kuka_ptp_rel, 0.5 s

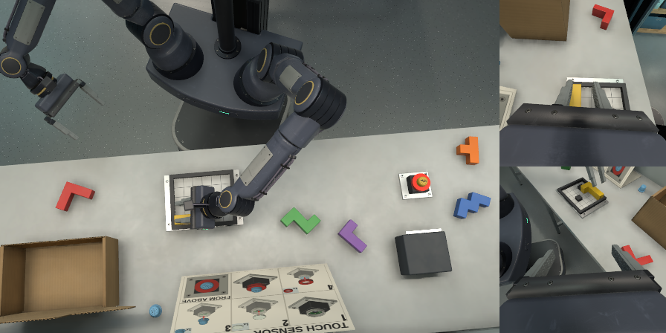R joints 28 4 2 107 30 72 60, 391 -250 168, 20 71 -67, 98 -19 10, 110. L joints 12 34 18 97 23 36 93, 542 68 89, 25 -68 -69, -94 -35 0, 37. Torso joints 405. Base. Camera 639 308 1309, -23 -8 -97, -33 95 0

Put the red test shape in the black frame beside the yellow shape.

R: PTP_REL {A1 0.03, A2 -0.02, A3 -0.02, A4 0.06, A5 0.02, A6 -0.01, A7 -0.08}
L: PTP_REL {A1 -13.86, A2 9.95, A3 0.29, A4 -11.86, A5 -4.71, A6 2.00, A7 8.09}
L: GRIP(43.3)
